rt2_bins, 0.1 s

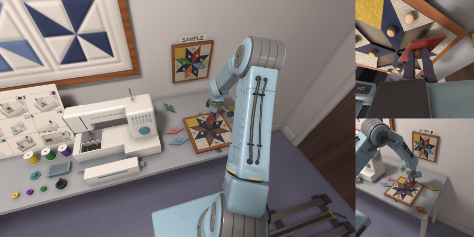R 552 -179 64, 0 1 -100, 64 -77 0, 13. Camera 16 164 717, 65 -18 -74, -27 -96 0

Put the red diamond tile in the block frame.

0 128 131 123 128 128 133 221
